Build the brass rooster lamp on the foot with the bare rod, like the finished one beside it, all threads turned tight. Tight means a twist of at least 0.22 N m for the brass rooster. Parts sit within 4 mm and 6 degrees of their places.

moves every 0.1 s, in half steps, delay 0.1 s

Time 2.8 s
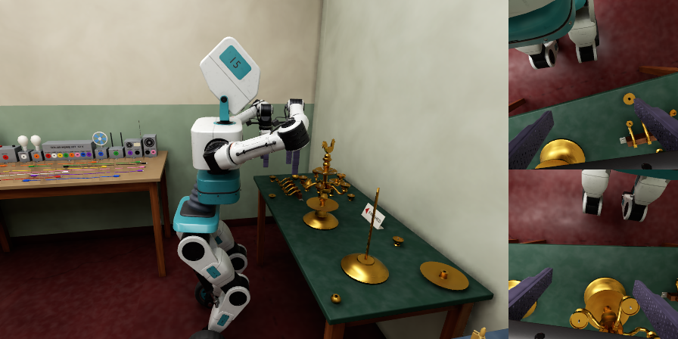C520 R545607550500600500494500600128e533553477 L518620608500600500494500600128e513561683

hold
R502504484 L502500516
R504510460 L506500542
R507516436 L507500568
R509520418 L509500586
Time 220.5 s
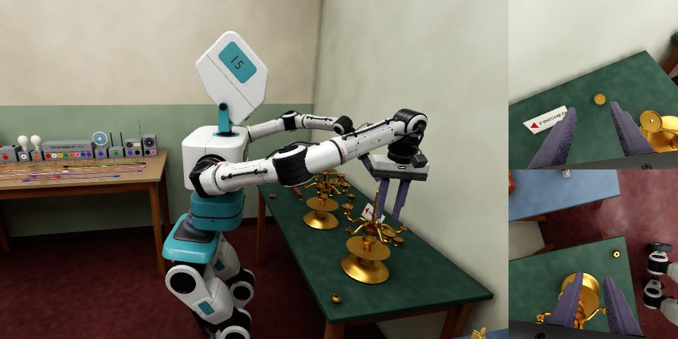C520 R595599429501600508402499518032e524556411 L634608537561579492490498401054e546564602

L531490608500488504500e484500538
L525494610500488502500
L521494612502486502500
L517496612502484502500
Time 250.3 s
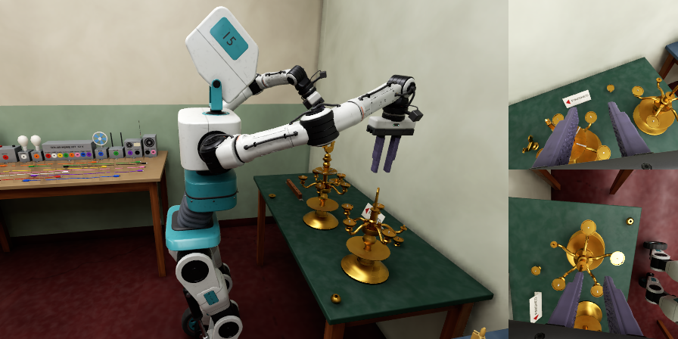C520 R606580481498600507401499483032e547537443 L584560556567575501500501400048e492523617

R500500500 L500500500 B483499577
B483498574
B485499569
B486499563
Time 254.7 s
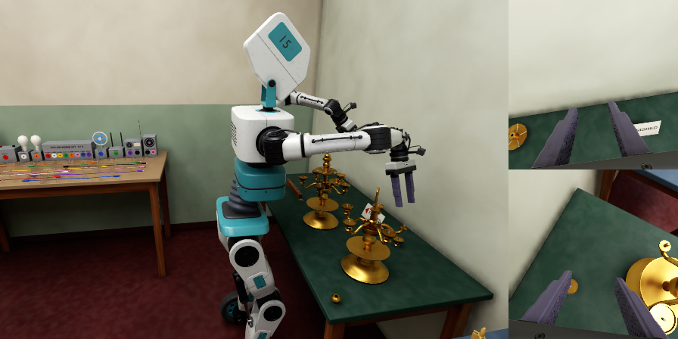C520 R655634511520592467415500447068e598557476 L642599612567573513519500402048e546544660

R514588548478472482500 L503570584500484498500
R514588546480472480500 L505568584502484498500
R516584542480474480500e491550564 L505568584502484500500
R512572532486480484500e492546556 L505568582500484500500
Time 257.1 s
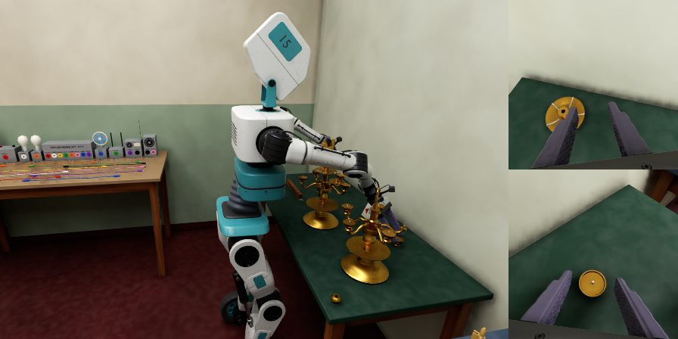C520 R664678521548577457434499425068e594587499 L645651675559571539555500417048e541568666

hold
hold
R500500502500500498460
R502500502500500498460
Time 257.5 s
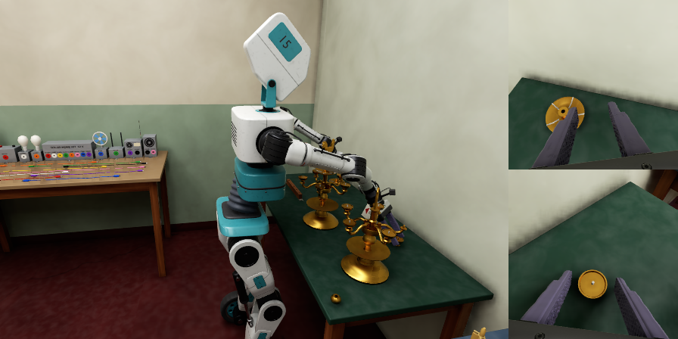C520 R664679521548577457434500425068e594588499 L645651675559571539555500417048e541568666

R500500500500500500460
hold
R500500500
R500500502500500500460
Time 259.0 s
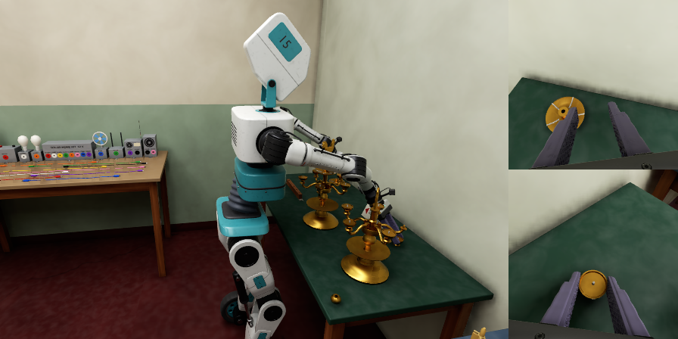C520 R664677521549576457434500425042e595585497 L645651675559571539555500417048e541568666

R500424484500508500500
R500414466500514502500
R498414450500522502500e512438462
R497416438500526500500
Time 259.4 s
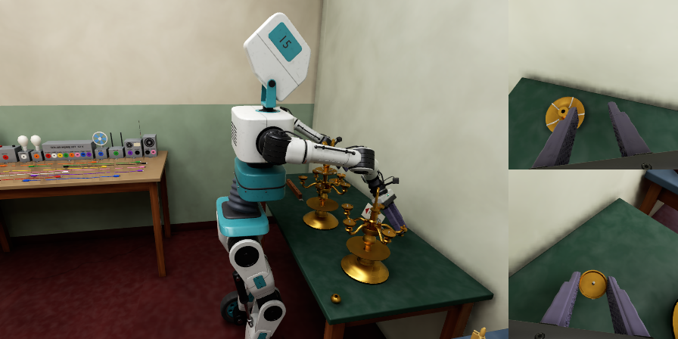C520 R664660516545577454428500430042e598573489 L645651675559571539555500417048e541568666

R495420434500526500500
R491422430500524502500
R485422428498522500500
R479426428498522500500
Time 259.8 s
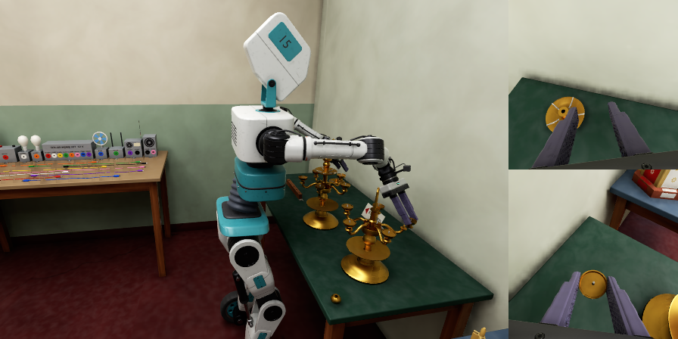C520 R662643501536577447417500445042e599562477 L645651675559571539555500417048e541568666

R473432426500522500500
R465440422500520502500e487456436
R459444422498518502500
R451452422498518500500
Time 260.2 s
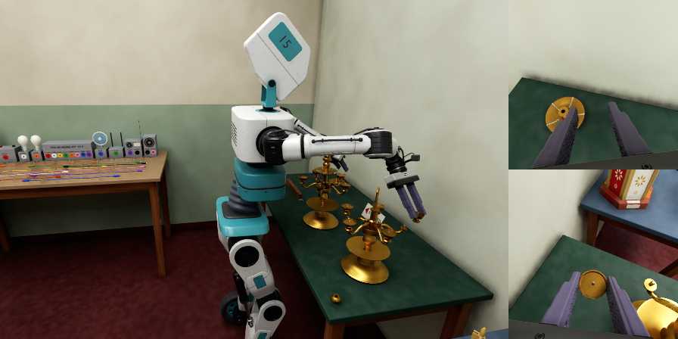C520 R656628485527577442409500458042e596553463 L645651675559571539555500417048e541568666

R449462424500516500500
R455474436500512502500
R464482454500508502500
R480492476
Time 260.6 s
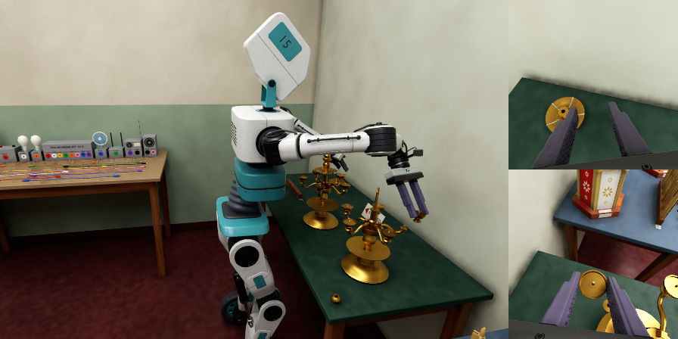C520 R645621470522577440406500467042e590549449 L645651675559571539555500417048e541568666

R494498494498502500500
R500500500
hold
R498500502
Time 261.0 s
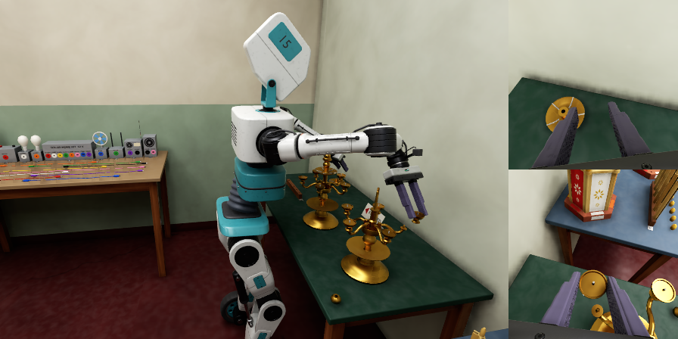C520 R644620468521577439405500468042e590549448 L645651675559571539556500417048e541568666

R484506516500500502500
R470512528502500504500
R470518526
R480524516500500502500
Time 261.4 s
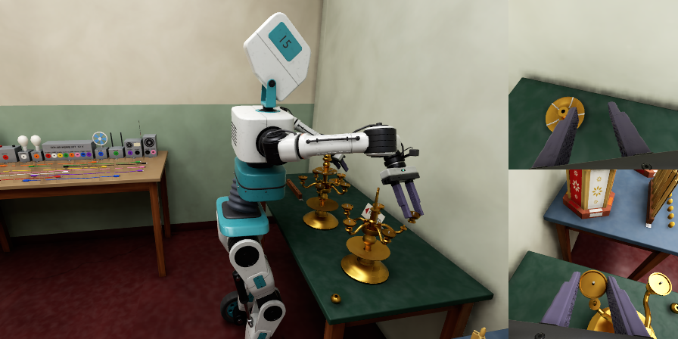C520 R640622472520577440405499468042e591550450 L645651675559571539555500417048e541568666

R490522508500500502500
R498518502e504502508
R500516500
R500514500
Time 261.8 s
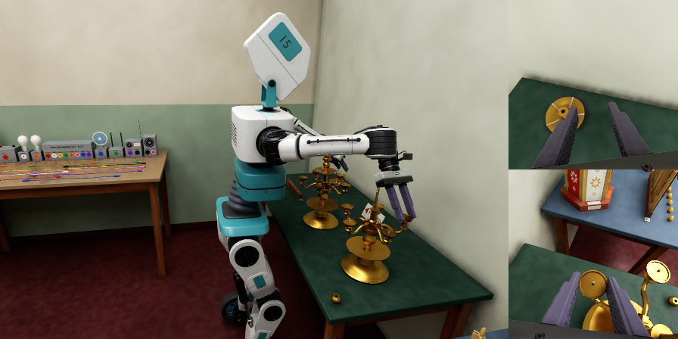C520 R638626473519577440405498468042e592551451 L645651675559571539555500417048e541568666

R500516500
R502514500
R500508500
hold
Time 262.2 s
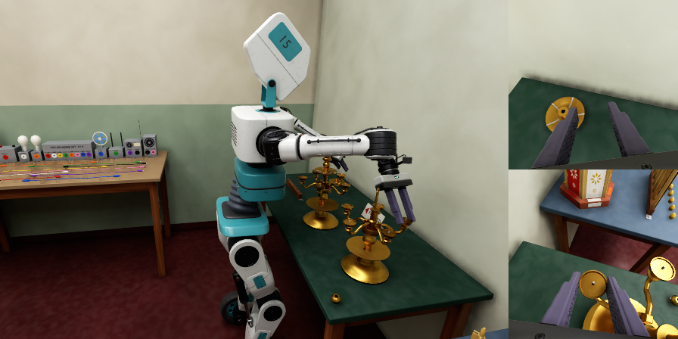C520 R638629473519577440405498468042e592553451 L645651675559571539555500417048e541568666

hold
R500500500500500500526
hold
hold
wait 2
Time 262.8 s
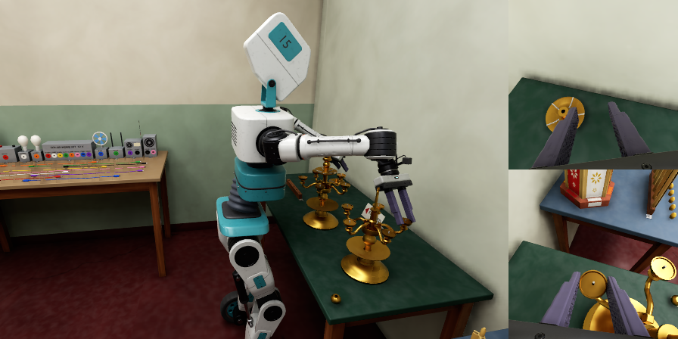C520 R638629473519577440405498468060e592553451 L645651675559571539555500417048e541568666

hold
R500498500 L500502504
R500486502 L496510522
R500468506 L492518544
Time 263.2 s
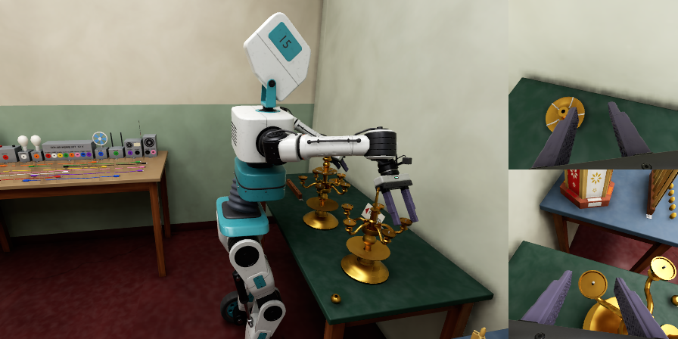C520 R638629473519577440405498468068e592552451 L645651676559571539555500417048e541569667

R498450510500498500500 L489524566
R496438510498496500491 L487526576
R500444498496492500500 L487528572
R506458482496486498500 L490526558
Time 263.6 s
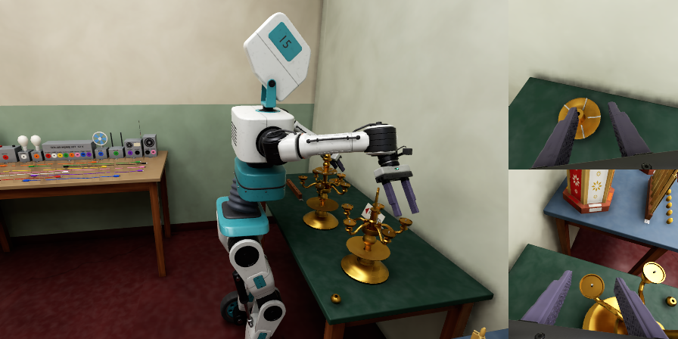C520 R637618475521577440406498466066e590547450 L642657690559571539556500417048e538571668

R512480456496480498500 L494528536
R517496436498476498500e463492436 L496530516
R515506420502472500500 L498520504
R509514410502472500500 L500506502
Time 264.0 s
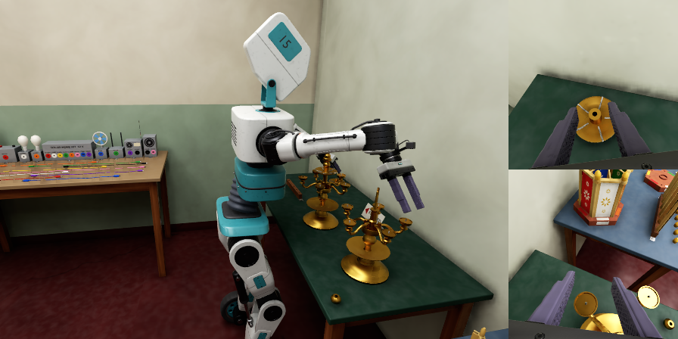C520 R640614464531576442413499451059e582546437 L641663697559571539555500417048e539574667

R499522406502472500500 L500500500
R495528408500474498500
R491534414496476494500
R491538424492478492500
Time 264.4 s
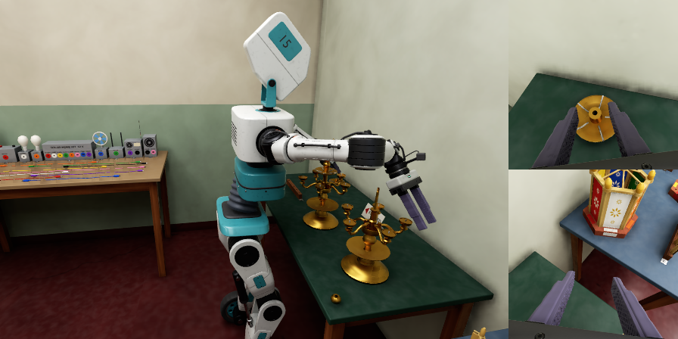C520 R640619444543576451425500434059e564554417 L641663697559571539555500417048e539574667

R492532440492482492500
R494524458494488494500
R496512478
hold
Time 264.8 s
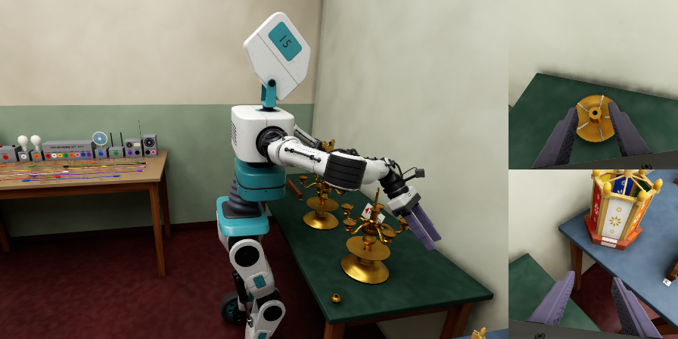C520 R638626433552571453433500426059e554560411 L641663697559571539555500417048e539574667

hold
hold
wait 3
L500500502
hold
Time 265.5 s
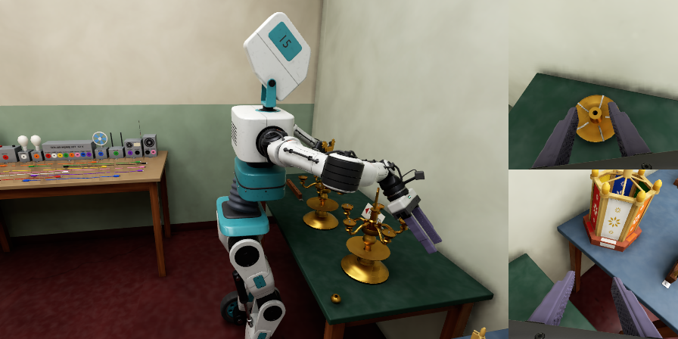C520 R638626432552571453433500426059e554559411 L641663697559571539555500417048e539574667

hold
hold
L508524504
L518550510
L522562512
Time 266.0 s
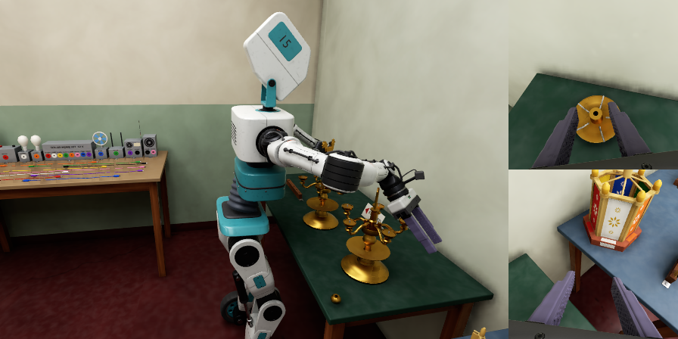C520 R638626432552571453433500426059e554559411 L642667698559571539556500417048e542578664

L520558512
R500500500 L514546510
L510532506
L506516504
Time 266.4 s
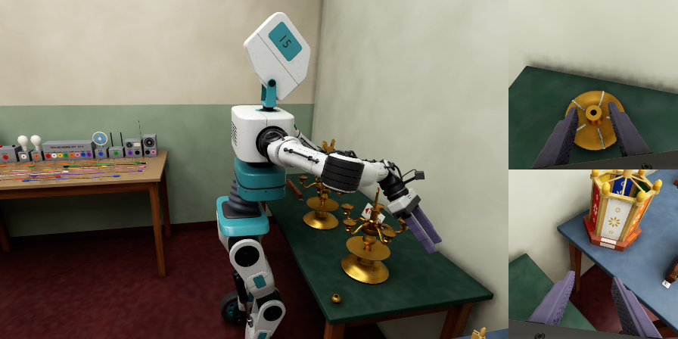C520 R638626432552571453433500426059e554559411 L646678700559571539555500417048e549586657

hold
hold
L500498500500500500460
L500500500500500500460
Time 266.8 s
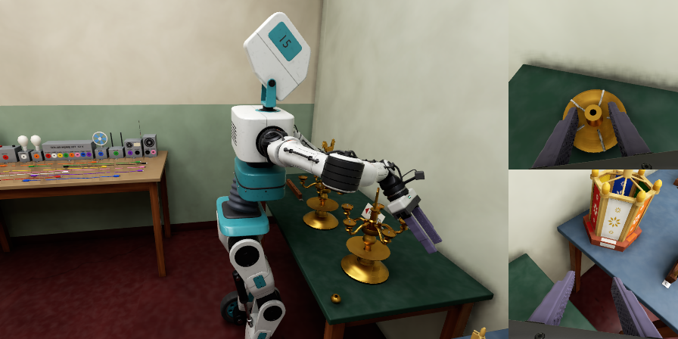C520 R638626432552571453433500426059e554559411 L647679700559571539555500417048e549587656

L500500500500500500460
L500500500500500500466
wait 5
L500500500
hold
hold
R500472500 L500484500
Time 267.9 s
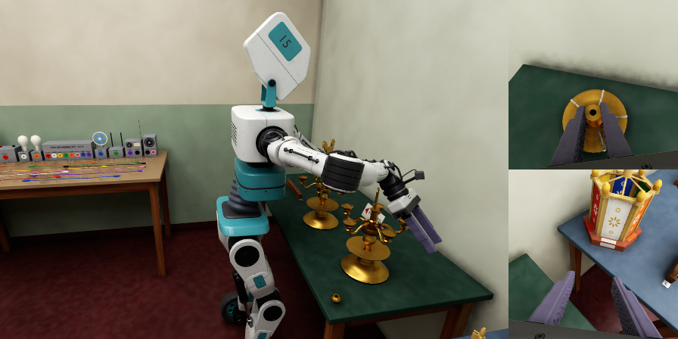C520 R638626432552571453433500426059e554559411 L647679700559571539555500417023e549587656

R500446500 L500464500
R500440500 L500444502e488452524
R500452500 L498438500
R500472500 L500446500
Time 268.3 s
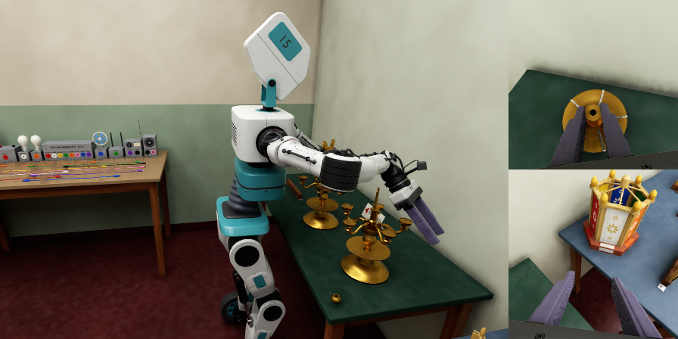C520 R638615432552571453433500426059e552558410 L647671701559571539555500417023e546578661

L500464500
L500482500
hold
hold
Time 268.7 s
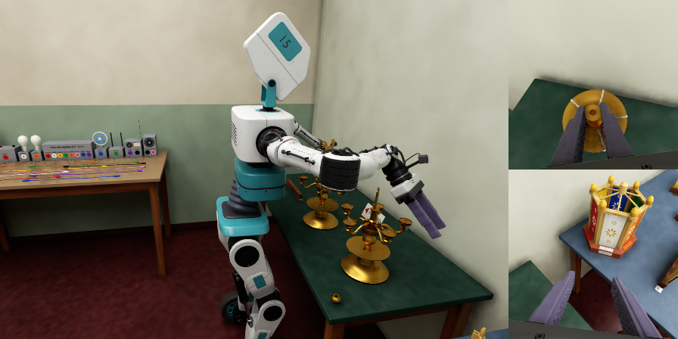C520 R638613433552571453433500426059e552558410 L646664700559571539555500417023e545575663

B499500500
B491500501
B477500501
B462500502
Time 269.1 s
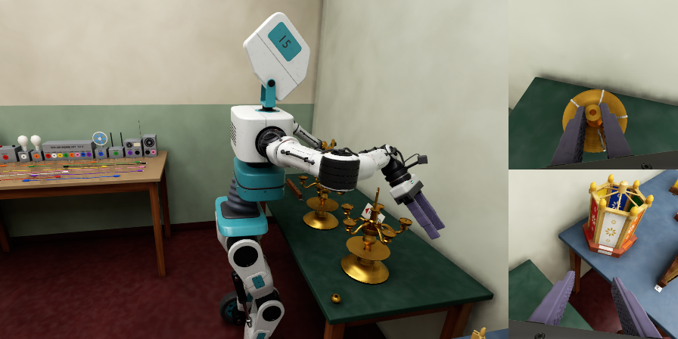C520 R635614432552571453433500426059e548558410 L642665700558571539556500417023e541575662

R494496498 B451500502
B445500503
B444500503
B449500503
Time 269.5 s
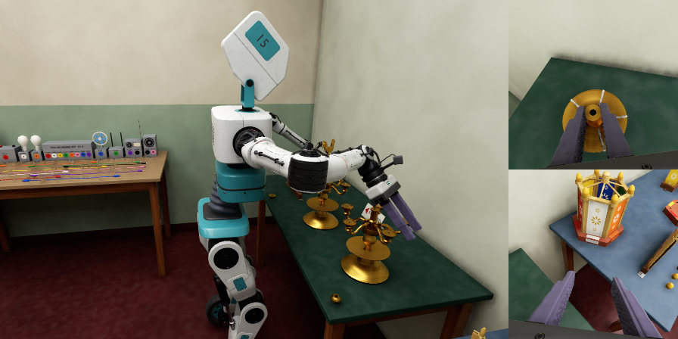C520 R613613429553571453433500425059e527558406 L618664697558571540556500417023e517575659

B458500502
B471500501
L504502500 B487500500
B498500492
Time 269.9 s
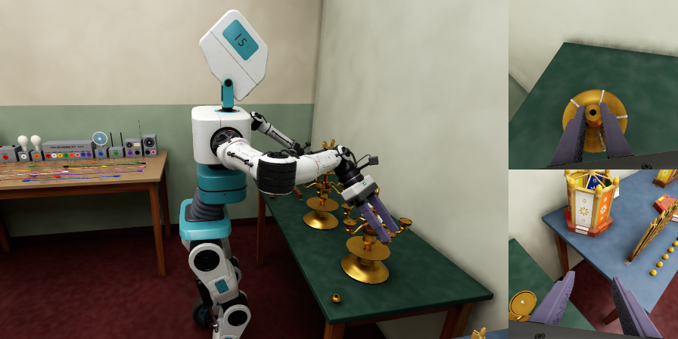C520 R599613427553571453434500425059e513558404 L604664695559571540556500417023e503575656

B501500477
R500502498 L502498496 B499500459
R496500494 L500494496 B497500446
R496500496 L502496496 B496500440
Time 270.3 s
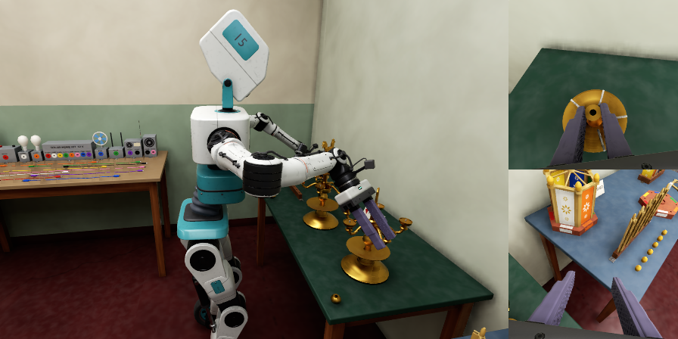C520 R587613412547571448426500433059e499558398 L621664678562571533547500412023e517575651

B497500442
B497500451
B498500466
L498498504 B499500485
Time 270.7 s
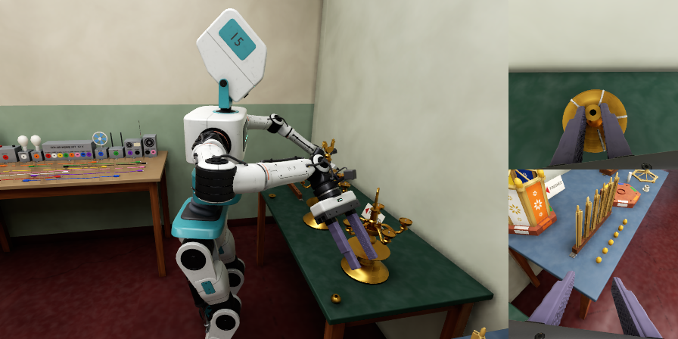C520 R567613394539571442417500444059e477559394 L640664652566571524534500406023e533575640

R502500502 L498500506
hold
hold
R500500500
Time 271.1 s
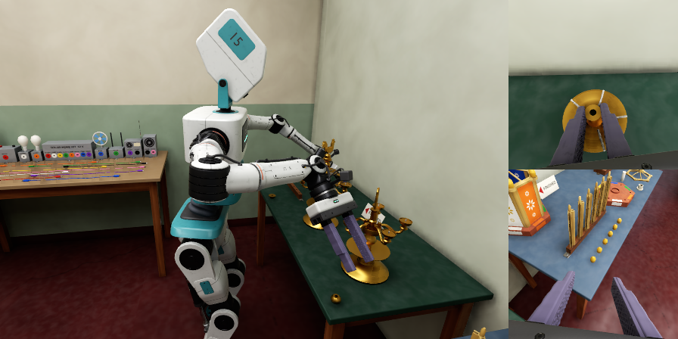C520 R567613394539571441417500445059e477558394 L640664652567571523533500406023e533575640

R500500500
hold
hold
L508476480500506500500
L516454456500512500500
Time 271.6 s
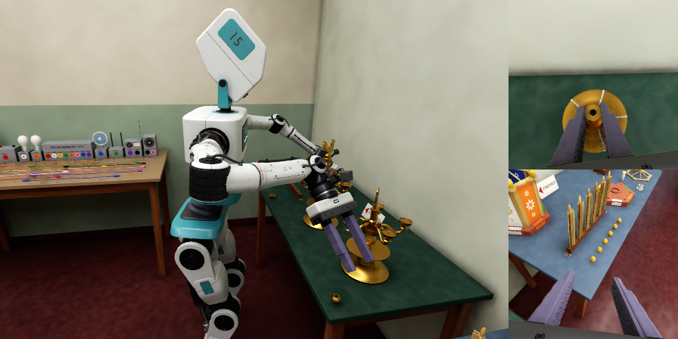C520 R567613394539571441417500445059e477558394 L641663650567571522532500405023e533574640

L523434438500516500500
L525428428500520500500
L527424420500522500500
L523426418500522500500
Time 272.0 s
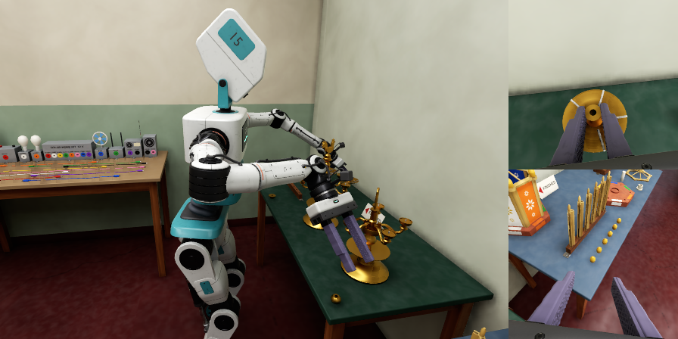C520 R567613394539571441417500445059e477558394 L646648635569571513518500402023e534566640

L519426416500522498500
L517430414500522498500
L515432410500522500500e510466484
L511434408500522500500e510464482
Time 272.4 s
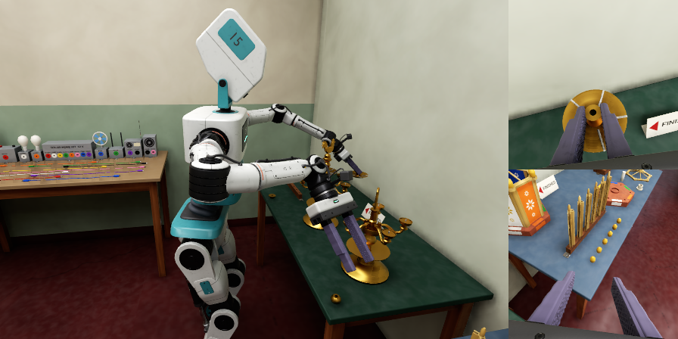C520 R567613394539571441417500445059e477558394 L650633617570571501502500400023e535559638

L507436408500522500500e510470482
L503438408498522500500e510474482
L501440404498522500500
L499442404500520500500
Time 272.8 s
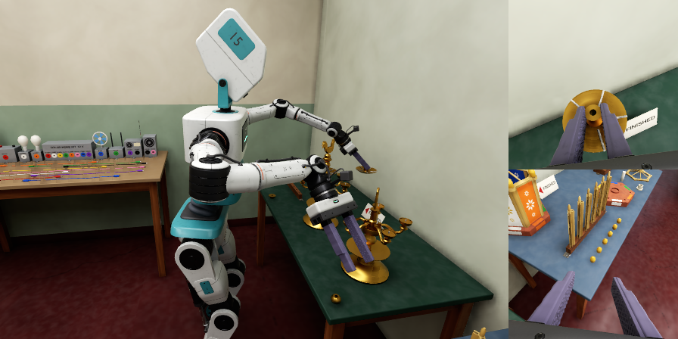C520 R567613394539571441417500445059e477558394 L651619596570571489485500401023e538553634

L495446402500520498500
L491448400500520498500
L489452400500520500500e514480468
L487454400500520500500e514476464
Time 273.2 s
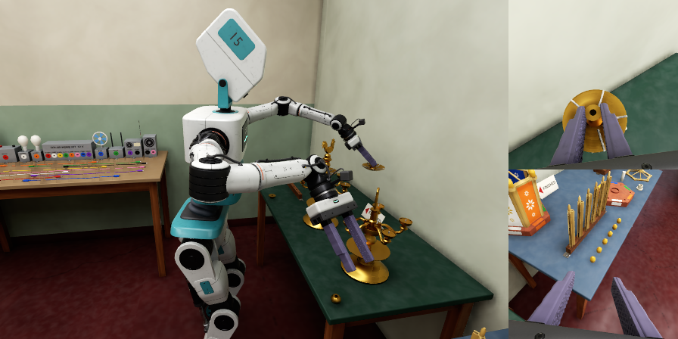C520 R567613394539571441417500445059e477558394 L649608575567571479470500404023e540549628

L483456400498520500500e512478466
L481458398498518500500
L479460398500518498500
L475464396500518500500
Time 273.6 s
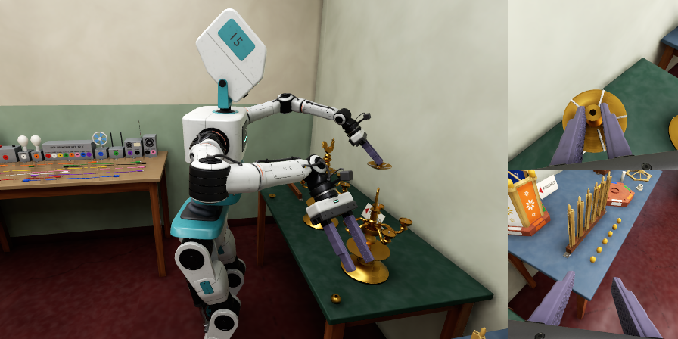C520 R567613394539571441417500445059e477558394 L645599552564571470457500410023e543545619

L473468396498518500500e512484456
L471472398498516500500e510480452
L467474398500516498500
L465476398500514498500
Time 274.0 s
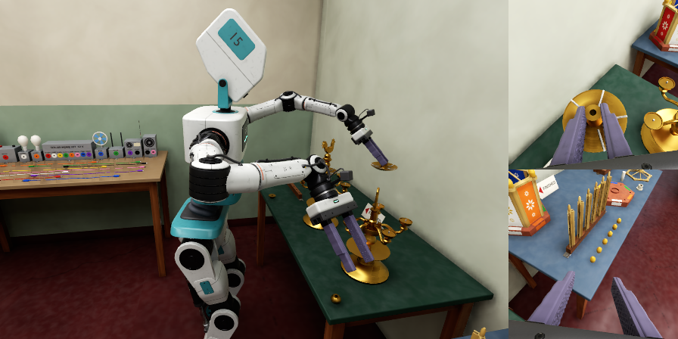C520 R567613394539571441417500445059e477558394 L638593530559571462446500416023e546541609

L463478398500514500500
L461480398500514500500e506488442
L461484400498514500500e504488442
L461486404498512500500
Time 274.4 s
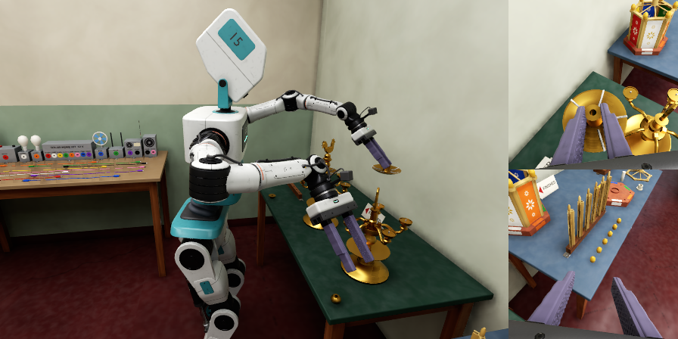C520 R567613394539571441417500445059e477558394 L630589507555571456438500422023e547539597

L465490422500508500500
L472494442500506498500
L486496468
L496498490498502500500
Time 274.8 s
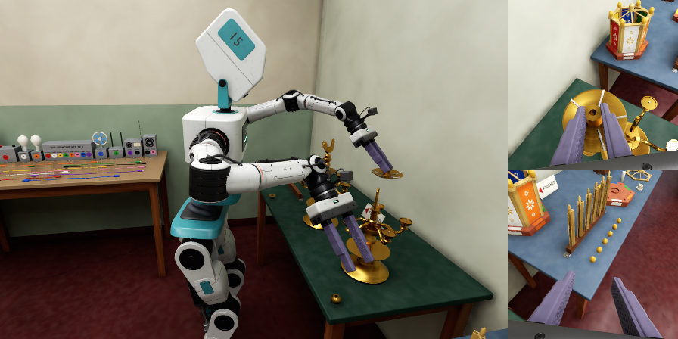C520 R567613394539571441417500445059e477558394 L624588494553571453434500425023e547539589

hold
hold
hold
hold
L486500488
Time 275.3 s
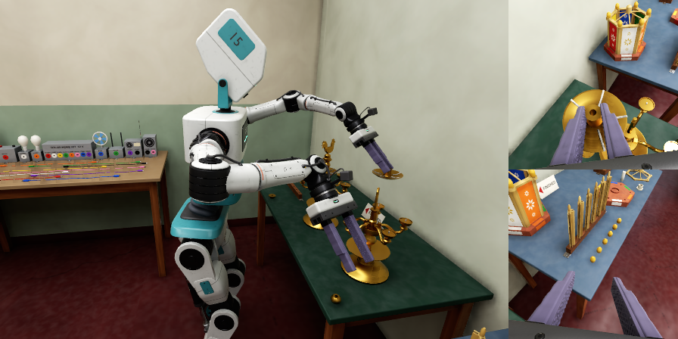C520 R567613394539571441417500445059e477558394 L624588494553570453434500425023e548539589

L472500472
L464500462e492480476
L462502458
L466502462
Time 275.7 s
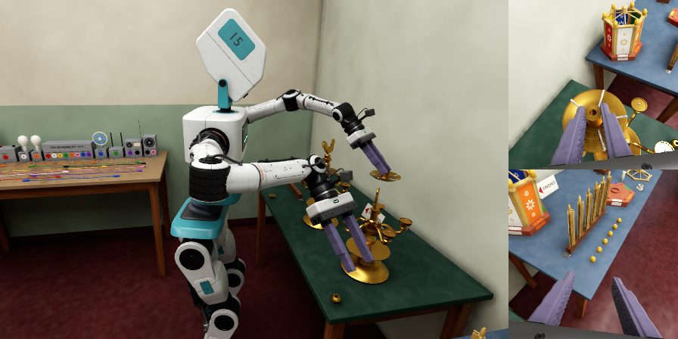C520 R567613394539571441417500445059e477558394 L619588488553570453434500425023e546536585

L468506466
L476508476
L484512484
L494514494
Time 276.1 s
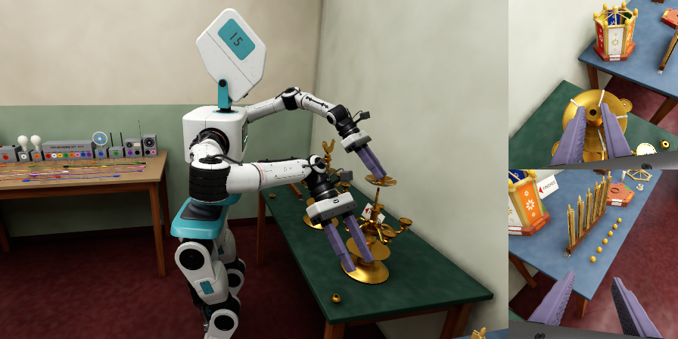C520 R567613394539571441417500445059e477558394 L613590481553570453434500425023e546535581

L498516498
L500516500
L498518500
L498528500
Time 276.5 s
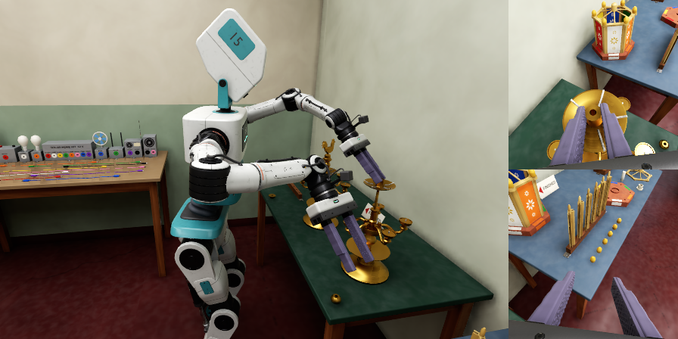C520 R567613394539571441417500445059e477558394 L612594481553570453434500425023e546537581

L500540500
L500562500e506520492
L500578500e508526488
L498572500
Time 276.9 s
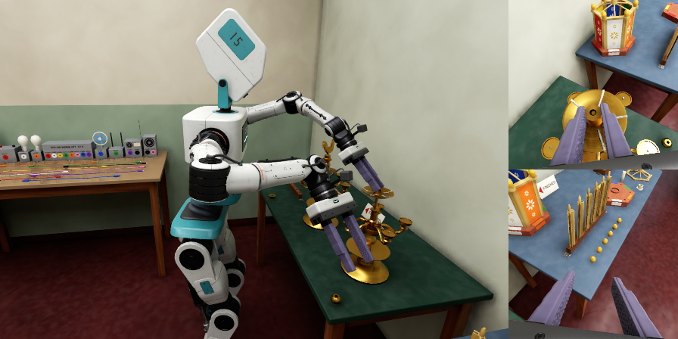C520 R567613394539571441417500445059e477558394 L612605481553571453434500425023e548542579

L500552502500500500525
L500526502
L500508500
hold
